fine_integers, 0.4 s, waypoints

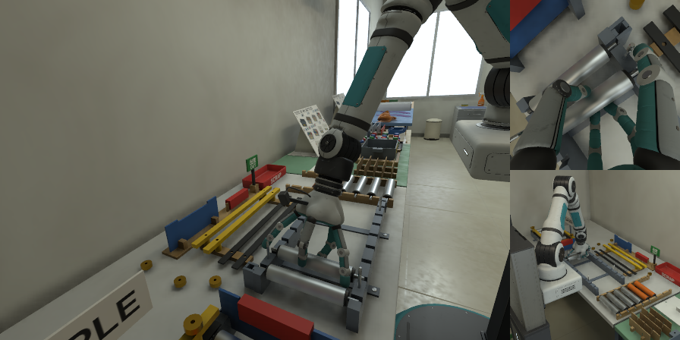R 454 429 55, 16 41 -90, -2 -91 -42, 29, tips 0 -24 146, 89 -29 145, 13 18 145, -13 18 145, -89 -29 145. Base. Camera 294 873 421, 50 -81 -31, -86 -50 -8
45394,42922,5546,-27014,758,-2096,2949,0,-2410,14594,8896,-2898,14541,1304,1779,14502,-1288,1793,14521,-8934,-2863,14525,0,0,0

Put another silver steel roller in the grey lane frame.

45396,42858,4371,-27011,747,-2112,1415,0,-878,13778,8886,-2901,14547,1591,780,14199,-1488,493,14021,-8903,-2847,14540,-11,-15,-1
